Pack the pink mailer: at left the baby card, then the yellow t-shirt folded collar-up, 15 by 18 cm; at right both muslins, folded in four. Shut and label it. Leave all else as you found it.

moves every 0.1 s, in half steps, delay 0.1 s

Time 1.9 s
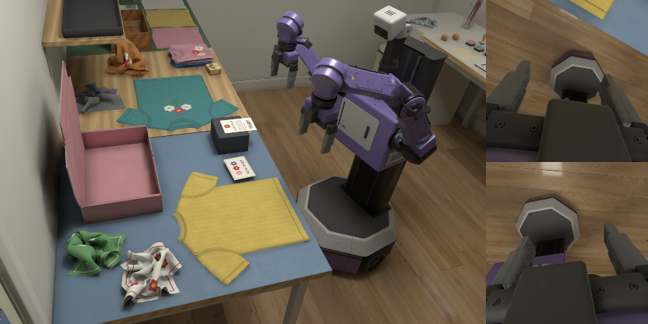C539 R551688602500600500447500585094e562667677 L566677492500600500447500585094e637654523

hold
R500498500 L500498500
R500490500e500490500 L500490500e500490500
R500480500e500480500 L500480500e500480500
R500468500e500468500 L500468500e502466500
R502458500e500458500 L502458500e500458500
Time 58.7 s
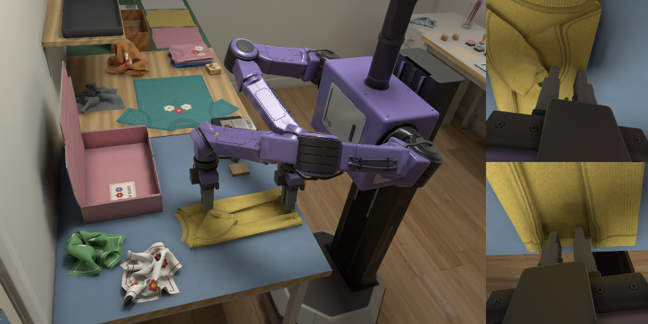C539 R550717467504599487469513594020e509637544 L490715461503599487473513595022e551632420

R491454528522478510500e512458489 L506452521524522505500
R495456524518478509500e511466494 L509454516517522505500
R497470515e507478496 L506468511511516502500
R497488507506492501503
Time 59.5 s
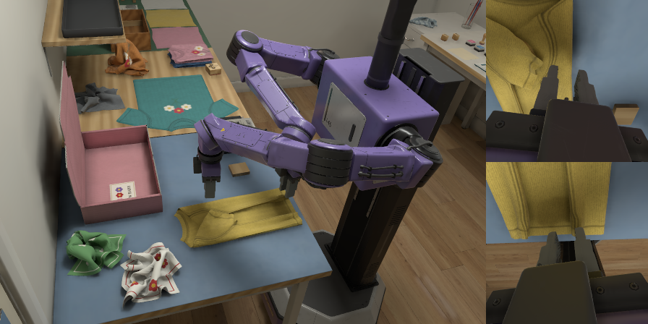C539 R549710472500600500457500590023e511631543 L491707464500600500486500599025e555630413

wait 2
R500496500 L500496500
R500484500e500484500 L500484500e500484500
R500466500e500466500 L500466500e500466500
R500448500e500450500 L500448500e502450500
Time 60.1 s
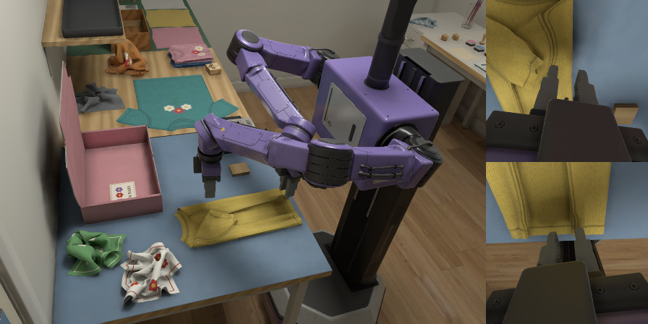C539 R549708471500600500457500590023e511628543 L491706464500600500486500599025e555628413

R502438500e502442502 L502438500e502442500
R502440500e502444502 L502440500e502444500
R502446500e500448500 L500446500e502448500
R500452500e500452500 L500452500e500450500
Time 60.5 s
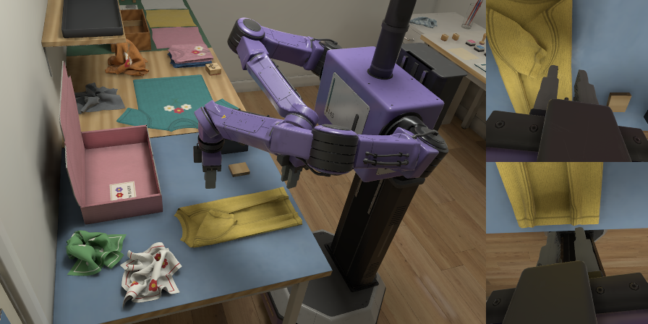C539 R549698471500600500457500590023e512618543 L492695464500600500486500599025e555618413

R500454500e500454500 L498454500e500452500
R500464500e498460498 L500464500e498460498
Le498476498
hold
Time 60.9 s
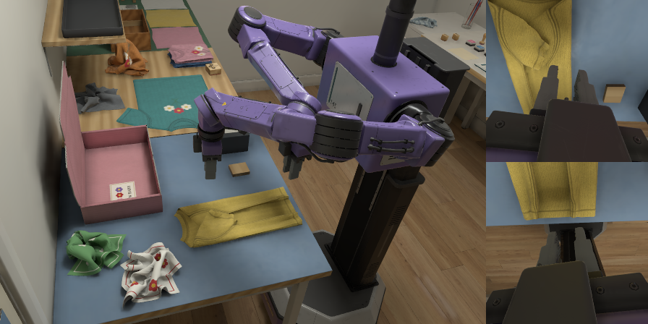C539 R549690471500600500457500590023e511611543 L492687464500600500486500599025e555610413

hold
hold
hold
hold
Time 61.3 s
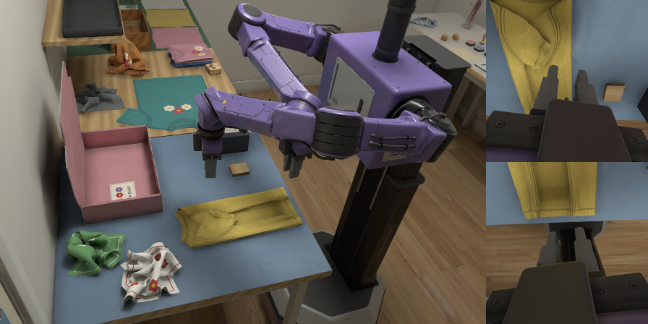C539 R549690471500600500457500590023e511611542 L491687464500600500486500599025e555610413

R498500502500498500500 L505498497500502502500
R497502505498494500500 L511500492500506502500
R496506509498488502500 L519504482500512502500
R494508511496482503503 L527506474501518504500
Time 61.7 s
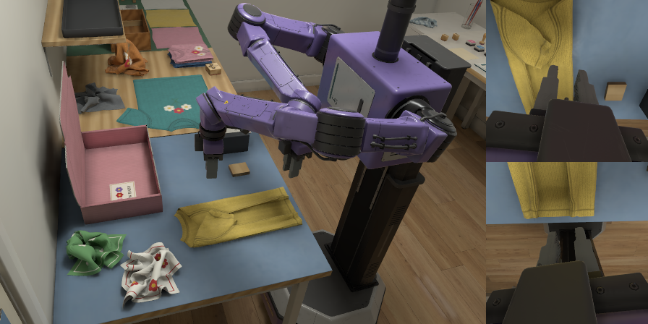C539 R549690472500600499454501589023e511611543 L493688463499600500489500599025e556610411

R493510516497474505500 L537506464501524506500
R491512516497470505500e490518522 L545508458501528506503
R491514518495466505500e489524527 L552510455501534506500
R490516520495464505500e488528531 L556512456501538506500
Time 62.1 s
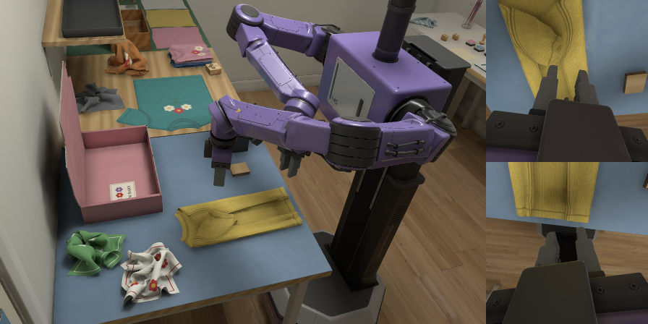C539 R547692475497600497439501579026e509614547 L500689456495600501506499600028e562610401

R490518520495460505500e490526531 L560512455502540508500
R490518520495458507503e491526528 L563512457502540508500
R491520518493458507500e492530530 L563514460502542508500
R491520516493458507500 L563514467502542508500
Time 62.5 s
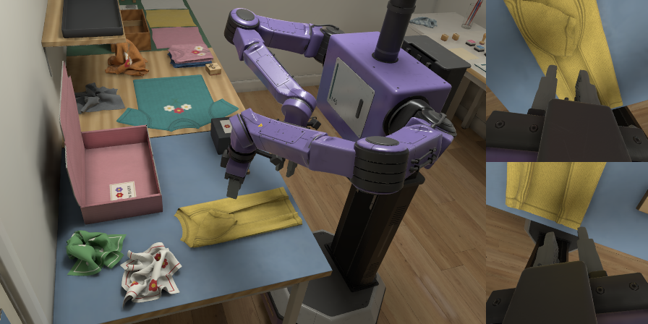C539 R545696478495600492421501561029e508619553 L511691448490599504531499595028e573612388

R493520514495460505500 L558516476501540506503e557530451
R494518509495462505500 L554516483501538506500e555528458
R497518505495464503500 L550516494501538506500
R498518502495464503500 L549518502501536506500
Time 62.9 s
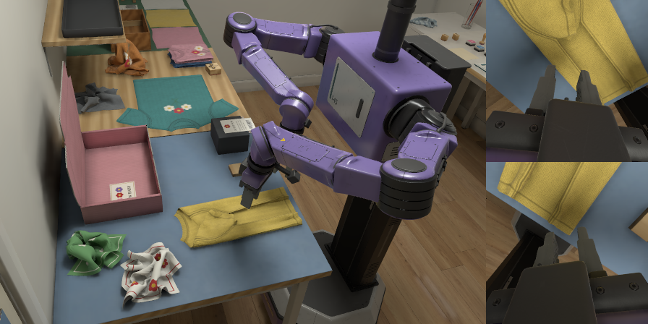C539 R544699480494599487408500540029e507624558 L521694444487599508553500585031e583617380

R500518502495462503500 L551522512503536505500
R500520500494462501500e498536521 L557526517505538503500
R502524500492460502500 L561532520505540503500
R502524498492458502500 L564534522505542503500
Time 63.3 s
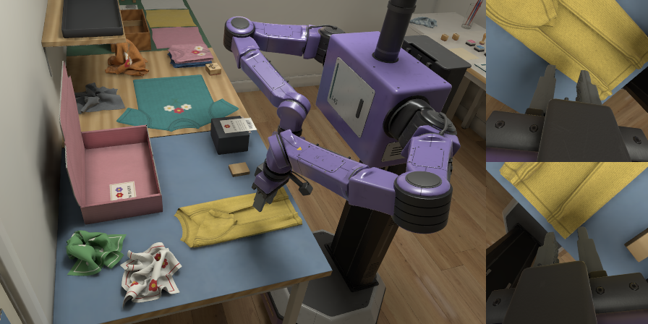C539 R544703480497598482401500517029e506630562 L531699447487598514572500570031e589621377

R502524500492458502500 L566536521505542505500e534532485
R502524500494458499503 L566536521505542503500e532532485
R504524499494462499500 L566536521505540503500e530532488
R502522498494464499500 L561534520505536503500e529530490
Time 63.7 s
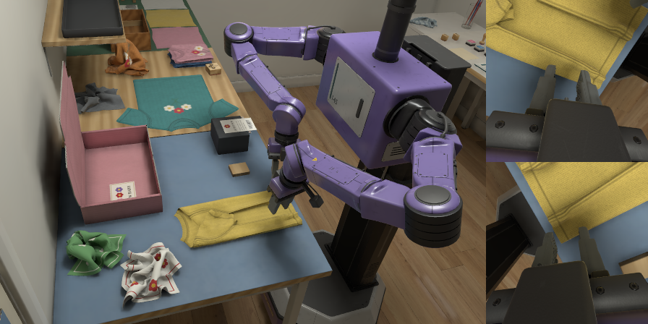C539 R545707480502597478400500491032e507635565 L543705450489597520587500549031e595626374

R502518500494468499500 L553530518505532503500
R502516500496472499500 L544526515504526501500
R502512500498480498500 L533518512504520499500
R500508500498488500500 L524512507502514500500
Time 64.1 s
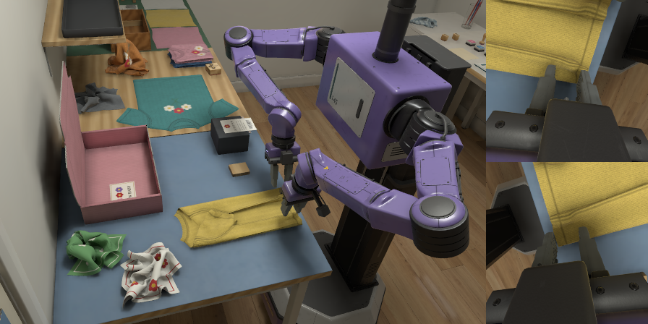C539 R545710480507597476404500473032e507638568 L551710453491597524594500533031e599630373

R500504500498494500500 L513506503
hold
hold
hold
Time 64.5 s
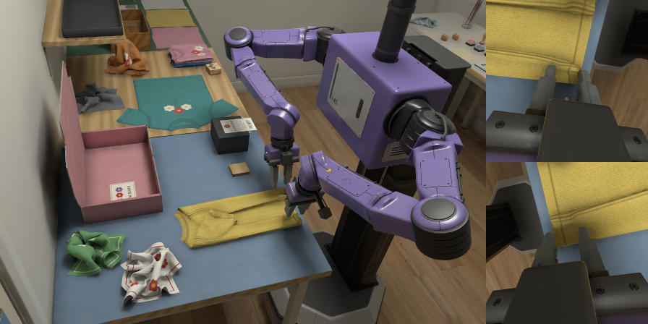C539 R545711480507597475404500471032e507639568 L553711454492597525595500530031e599630373

R500506502 L500508500
R500514502 L502516500
R501526504e503520504 L504526501
R503530504e504524501 L504530501
R503530504e504524501 L502528502
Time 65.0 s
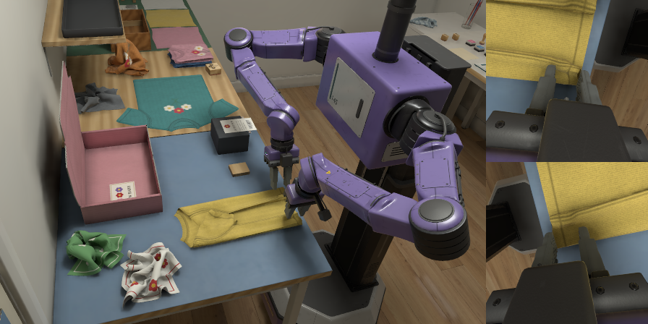C539 R545714480507597475404500471032e508641568 L554714454492597525595500530031e598632373

R502524502 L502524500
R500520500 L500520500
R500516500 L500516500
R500514500500500500497 L500512500
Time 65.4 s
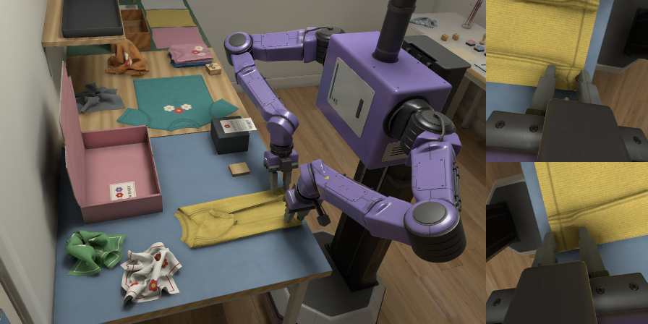C539 R545718481507597475404500471032e508644568 L554719454492597525595500530031e597633373

R500510500500500500509 L500508500
hold
hold
hold
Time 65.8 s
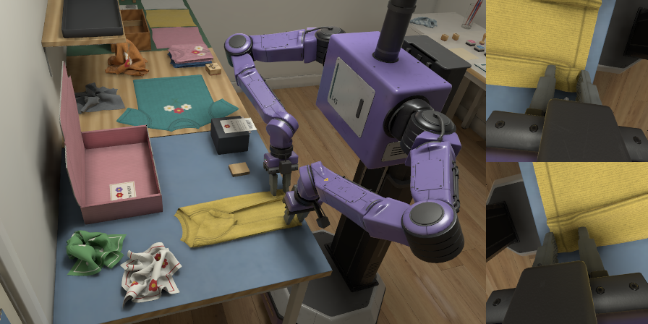C539 R545720480507597475404500471030e508644568 L554720454492597525595500530031e597634373

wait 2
L500504500
R500504500502500500495 L500506498500500500496
R498504500
R496504501500500500492 L498504498500500500490
L496504499500500500496
R494504499500500500497 L493504497500500500497
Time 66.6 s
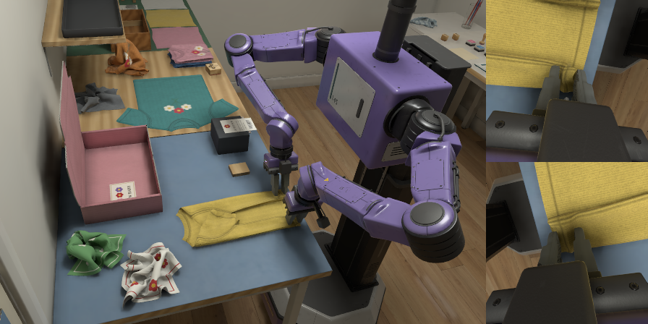C539 R545720481507597475404500471021e508644568 L554720454492597525595500530021e597634373

hold
R493504497500500500496 L495504497500500500496
R493504497 L493504497
R493504497500500500496 L493504497500500500496
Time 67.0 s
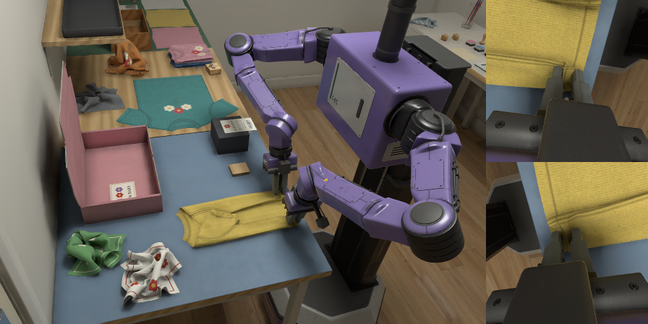C539 R545720480508597475404500470015e508644568 L553720453492597525596500530015e597634373

R493504497 L493504497
R493504497500500500497 L493504497500500500497
hold
R496502499500500500497 L494504499500500500497
